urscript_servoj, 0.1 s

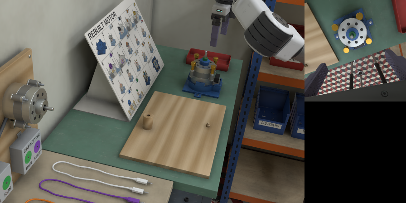R joints -44 112 70 116 61 97 117, 606 -135 207, 0 0 -100, -25 -97 0, 110. Torso joints 590. Camera 635 1193 737, 11 -84 -53, -98 -18 8
servoj([-0.7713, 1.9581, 1.2154, 2.0199, 1.0645, 1.6963, 2.0374])
rq_move(0)
set_torso([0.590])

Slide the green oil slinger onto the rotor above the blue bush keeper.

halt
